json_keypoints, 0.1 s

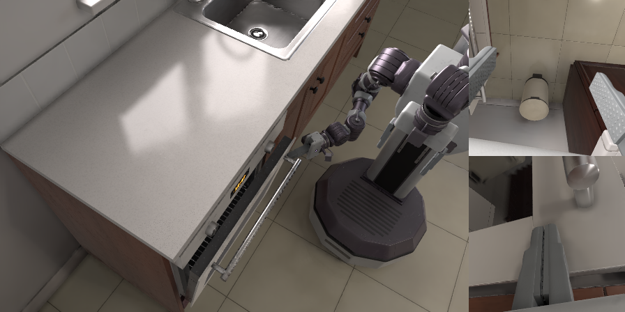R 377 -334 679, 93 -36 -6, 7 1 100, 0. L 445 -18 1090, 0 0 -100, 0 100 0, 104. Camera 1112 -22 1823, -44 -33 -83, -65 76 5
{"right": {"points": [265.6, -290.1, 686.3, 376.5, -333.8, 668.8, 377.9, -333.6, 688.7]}, "left": {"points": [445.5, -18.6, 1210.4, 445.2, 43.6, 1090.5, 445.3, -80.3, 1090.3]}}

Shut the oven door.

{"right": {"points": [271.6, -322.6, 691.6, 381.1, -369.7, 674.6, 382.4, -369.5, 694.6]}, "left": {"points": [445.3, -19.1, 1210.6, 444.9, 43.2, 1090.7, 445.1, -80.8, 1090.5]}}
